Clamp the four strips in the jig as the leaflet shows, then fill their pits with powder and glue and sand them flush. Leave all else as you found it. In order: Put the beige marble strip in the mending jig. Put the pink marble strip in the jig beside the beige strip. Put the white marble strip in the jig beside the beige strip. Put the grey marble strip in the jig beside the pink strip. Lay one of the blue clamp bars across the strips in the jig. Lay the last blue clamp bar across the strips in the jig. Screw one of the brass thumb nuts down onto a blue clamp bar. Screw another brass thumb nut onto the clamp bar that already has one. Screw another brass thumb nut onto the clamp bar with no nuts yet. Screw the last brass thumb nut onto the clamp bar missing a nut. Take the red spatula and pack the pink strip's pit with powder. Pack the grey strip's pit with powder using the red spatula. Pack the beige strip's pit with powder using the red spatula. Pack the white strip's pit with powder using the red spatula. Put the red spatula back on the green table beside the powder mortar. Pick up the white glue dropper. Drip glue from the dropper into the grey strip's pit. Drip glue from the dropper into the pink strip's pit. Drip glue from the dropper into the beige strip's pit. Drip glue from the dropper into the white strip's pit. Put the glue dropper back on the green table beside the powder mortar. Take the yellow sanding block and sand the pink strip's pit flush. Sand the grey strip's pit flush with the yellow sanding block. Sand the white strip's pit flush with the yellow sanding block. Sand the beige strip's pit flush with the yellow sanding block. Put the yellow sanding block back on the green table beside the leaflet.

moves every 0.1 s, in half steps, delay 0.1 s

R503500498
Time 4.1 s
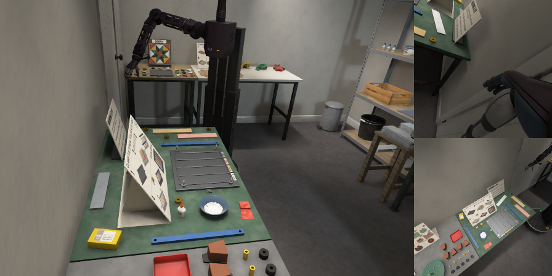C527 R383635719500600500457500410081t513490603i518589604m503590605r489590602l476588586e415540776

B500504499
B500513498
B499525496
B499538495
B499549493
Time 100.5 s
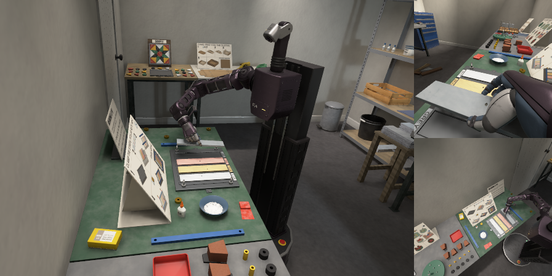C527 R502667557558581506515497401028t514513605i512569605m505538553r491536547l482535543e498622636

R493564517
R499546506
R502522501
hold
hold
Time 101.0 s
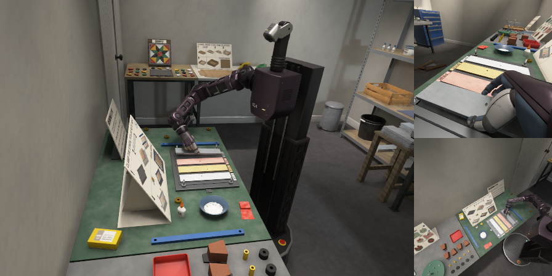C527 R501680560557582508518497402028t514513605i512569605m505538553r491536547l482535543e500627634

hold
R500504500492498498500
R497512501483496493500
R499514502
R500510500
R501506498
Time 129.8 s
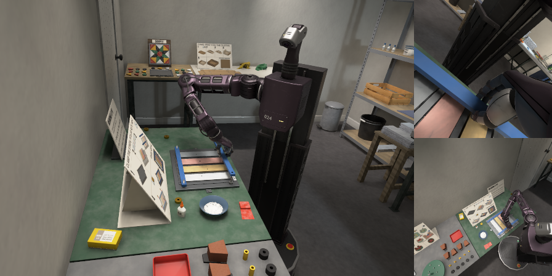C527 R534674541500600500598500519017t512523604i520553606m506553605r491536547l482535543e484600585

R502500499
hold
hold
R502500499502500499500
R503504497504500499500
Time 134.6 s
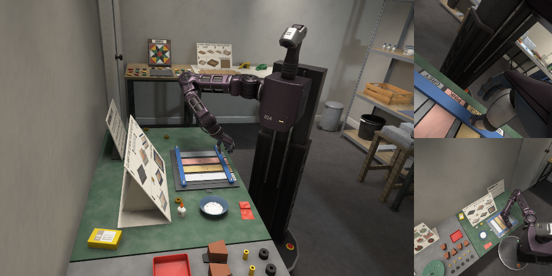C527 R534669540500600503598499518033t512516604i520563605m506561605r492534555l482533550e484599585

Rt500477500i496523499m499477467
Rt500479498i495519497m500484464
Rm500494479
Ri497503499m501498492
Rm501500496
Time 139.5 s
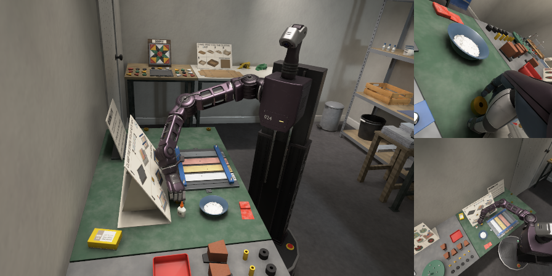C527 R484688470500600500556500417028t512512605i513567605m506537562r492534556l482533550e485613543

Rt500505500i500495500
Rt500505500i500495500
Rt500505500i500495500
Rt500505500i500494500
Rt500506500i500494500
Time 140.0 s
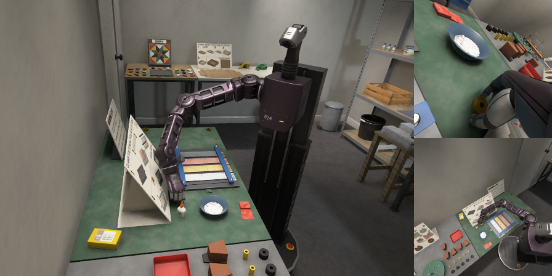C527 R484688470500600500556500417018t512518605i513560606m506537562r492534556l482533550e485613543

Rt500506500i500499500
Rt501506499i501494499r500500499l501500499
Rt501512496i502488496m500500498r500500498l501500498
R502500499t502518494i503481494m500500497r500500497
Rt501518494i502481494l501500498
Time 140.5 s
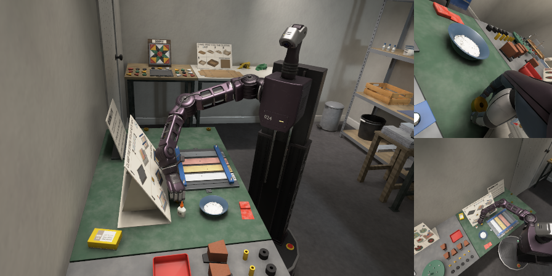C527 R484688470500600500556500417014t513521605i513557605m506537561r492534554l482533549e485613543

Ri502482494m500500497r500500498l500500498
Rr500500498
Rm500500497r500500498l500500498
Rr500500498
hold
R503488500m500500498r500500498l500501498
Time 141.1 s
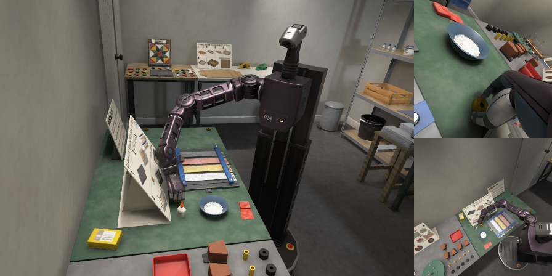C527 R484688470500600500556500417013t513522604i512557605m506537556r492533551l482533546e485613543

R503470500e492476506
R503448500e488462510
R501426502m500500498r500501498l500501498e485452520
R501426502e487456516
R503440500
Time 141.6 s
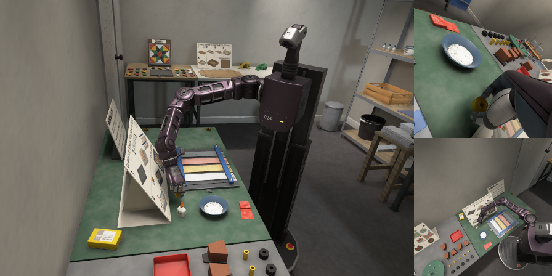C527 R484677470500600500556500417013t513522604i512557605m506537554r492534548l482534543e483606545

R502462499
Rm500501499r500501500
R503496500
hold
hold
Rt500517495r499501499
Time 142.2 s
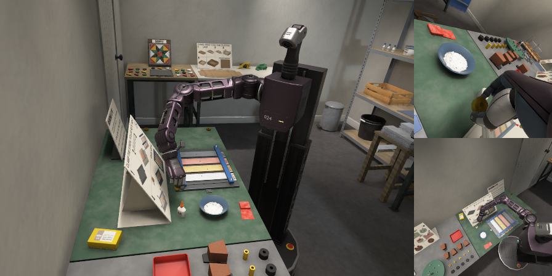C527 R484671470500600500556500417013t513522604i512557605m506538552r492535548l482535543e482601547

R507500505
R517502512500496500500e499512514
R529504523500492500500e499522530
R534504534500490500500e499532540
R529500541500490500500e501536548
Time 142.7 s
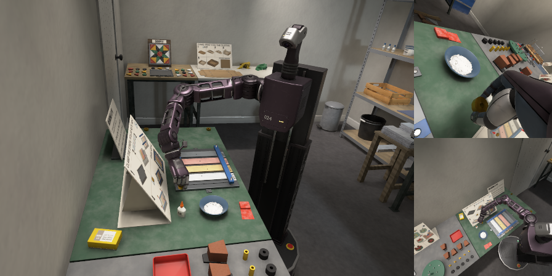C527 R489672474500600500560500420013t512522604i512557605m506538552r491536547l482535543e482605552

R521496547500490500500e504538559
R509492552500492500500e507540559
R499490555500494500500e508532560
R491488552500496500500e509526552
R489488546500496500500e508518545
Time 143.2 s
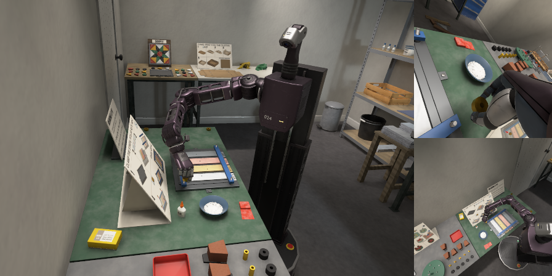C527 R490670487500600500565500424013t512522604i512557605m506538552r491536547l482535543e484613567

R488488536e507512533
R492492525e505508522
R497496513
hold
hold
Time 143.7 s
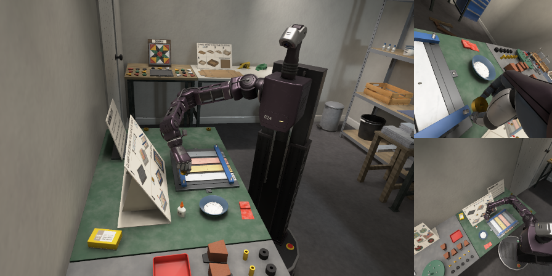C527 R488669493500600500566500425013t512522604i512557605m506538552r491536547l482535543e485615572

R502500499
R502510499
R503522497502500499500
R503528497
R503526497
R503516500
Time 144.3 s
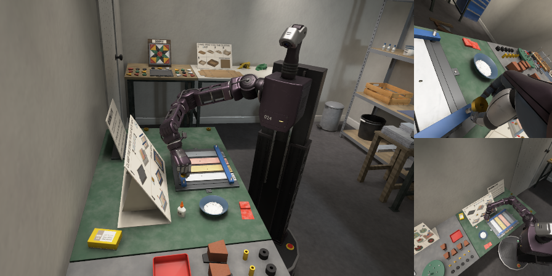C527 R488672492501600501566500425013t512522604i512557605m506538552r491536547l482535543e485617571

hold
hold
hold
R500500500
R501504502
R501506502
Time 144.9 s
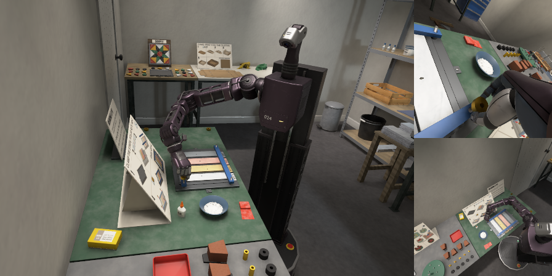C527 R488675492500600500566500425013t512522604i512557605m506538552r491536547l482535543e485618571

R501506502
R501506502
R503506500
R503506500
R503508500
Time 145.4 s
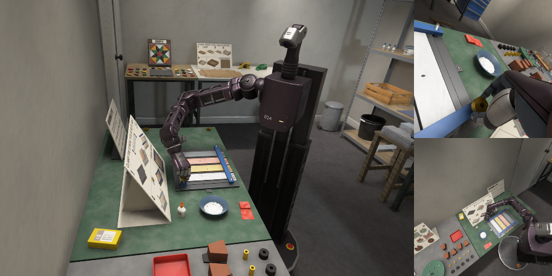C527 R488677493500600500566500425013t512522604i512557605m506538552r491536547l482535543e486619571

R503498500
hold
hold
hold
hold
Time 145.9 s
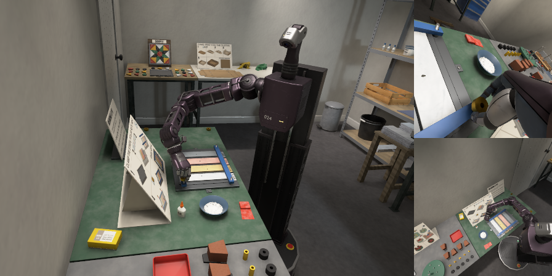C527 R488677493500600500566500425013t512522604i512557605m506538552r491536547l482535543e486619571

hold
hold
R502496499
R500492500
hold
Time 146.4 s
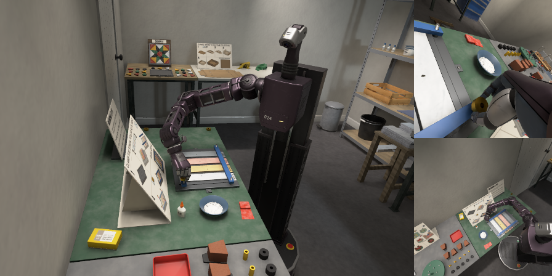C527 R488676493500600500566500425013t512522604i512557605m506538552r491536547l482535543e486618571

hold
R503498500
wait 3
R503498497
hold
R504502499
R503504500
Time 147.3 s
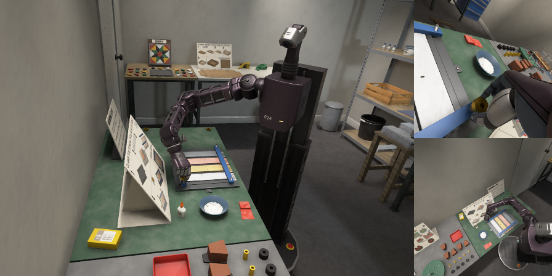C527 R488676493500600501566500425013t512522604i512557605m506538552r491536547l482535543e486618571

R503506500
R503506500
R503508500
R502510499
R502512499
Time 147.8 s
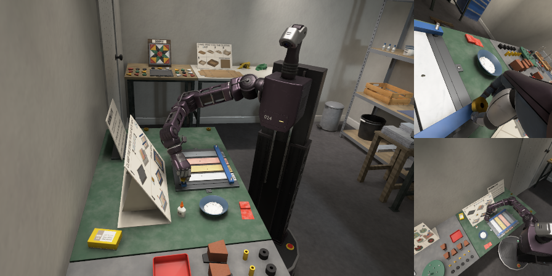C527 R488677493500600501566500425013t512522604i512557605m506538552r491536547l482535543e486619571

R502510499
hold
R502498499
hold
hold
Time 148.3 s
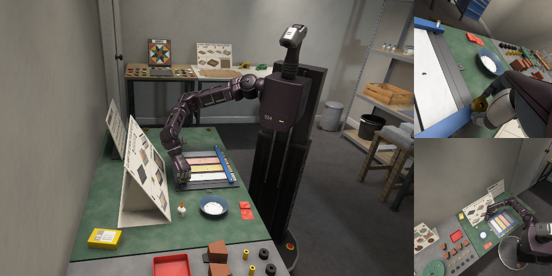C527 R488679493500600501566500425013t512521604i512557605m506538552r491536547l482535543e486620570

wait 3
R496500501498500501500t501512497i502488497
R491502505t500503500i500497500
R485502513t500498500i500501500
R475502520t499495500i500502500
R463502521t499491500i500502499m500500501r500500501l500500501
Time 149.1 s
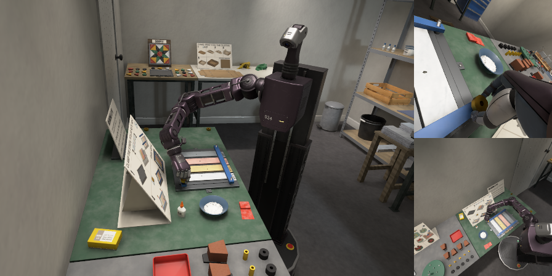C527 R487679493500600499566499425015t513523604i512562606m506538552r491536547l482535543e486620571

R452502517t500481500i501511499m500499505r500499503l500500502
R452502524t500480500i502511499m500498506l501498503
R466502534i503509500m500499506r500499505l501498504
R488500541i503506500m499500505l500499502
R509498539i502502500m499500504r500500503l500500502
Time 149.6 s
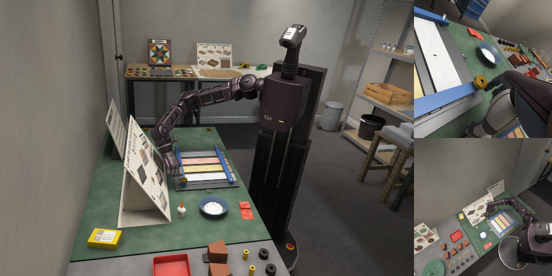C527 R476679500500600500565500424049t512499604i512585604m506536559r491534551l482533546e486618574

R530498530500498500500i503499500
R545500517i504499500r500500502l500500501
R548500492i504502500l500500501
R538498471l500500501
R518498456i501507499l501500501
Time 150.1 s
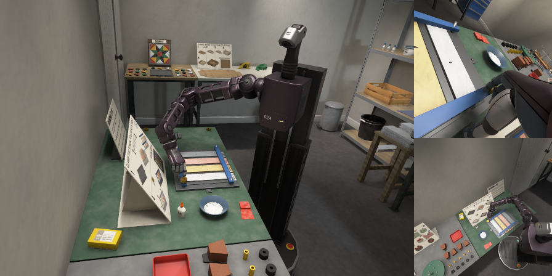C527 R482679505500600500566500425046t512498604i514577606m505536562r491534554l482533548e487616579

R497500456i499507499r500499501l501500501
R476500465l501500501
R463498484i496501499l500500501
R462500508i497498500
R468500527i498495501
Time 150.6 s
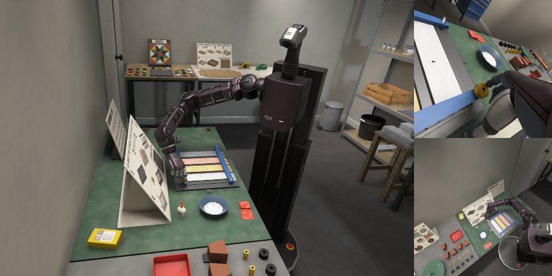C527 R479679496500600500566499425051t512498604i514588604m505536562r491534556l482533550e486620572

R488500539i499494502
R506498542i500491502
R513500528i502492502
R510500512i503495501
Ri501499500
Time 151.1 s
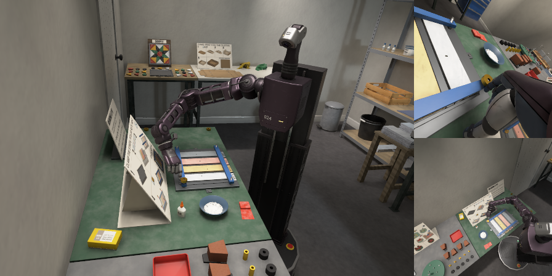C527 R477679504500600499566499425047t512498604i512580605m505536562r491534556l482533550e487618577

Ri500501500
hold
hold
R521496503
R537496503
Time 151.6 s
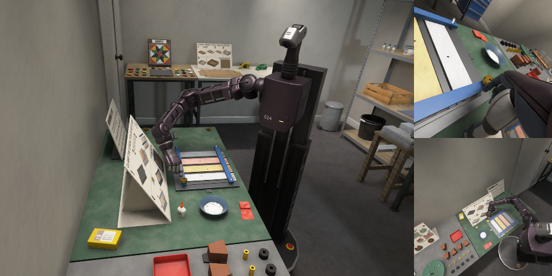C527 R478679504500600499566500425047t512498604i512579606m505536562r491534556l482533550e487617578

R542496491e499490508
R535498474i500504499
R518498459
R499500454i498510498
R475498464i498510498
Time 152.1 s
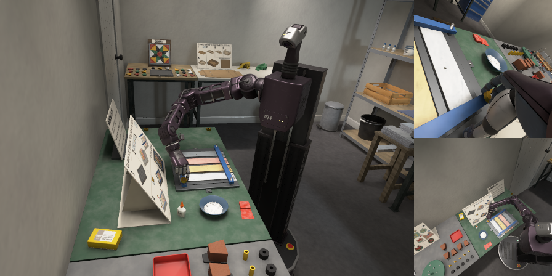C527 R485679500500600500567500425046t512498604i516576606m505536562r491534556l482533550e486617577

R458500480i496505498
R458500506i497500499
R468500527i498497500
R488498539i499496501
R507498540i501495502
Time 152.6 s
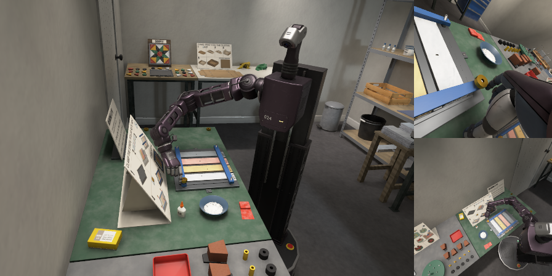C527 R476679501500600499566499425050t512498604i510585603m505536562r491534556l482533550e486618574

R530500530i502496502
R544500516i503497502
R543500493i502499501
R535498474i502503500
R520500458
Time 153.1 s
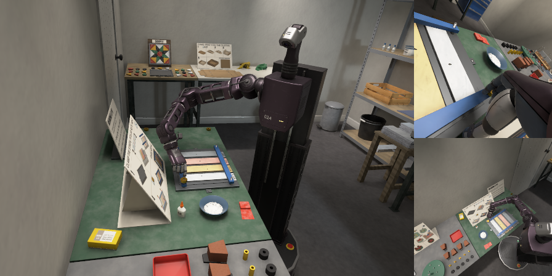C527 R483679504500600500566500425045t512498604i513575607m505536562r491534556l482533550e487616579

R497498453i500508498
R475498464i499509498
R458500480
R457500504
R465498526i497495501
